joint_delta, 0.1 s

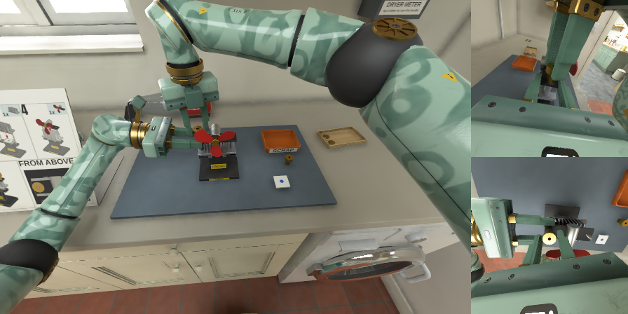R joints 113 -5 -95 59 -112 114 8, 518 59 1090, 0 -1 -100, 32 -95 1, 31. L joints 46 27 -27 90 -92 84 -85, 519 63 1054, -1 -99 -14, -100 1 1, 32. Torso joints 318. Base. Head -5 46. Camera 154 -6 1355, 69 -6 -72, -8 -100 0

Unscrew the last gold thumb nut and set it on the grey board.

R491501518503474514803500 L500500500499501501498468 B500500500
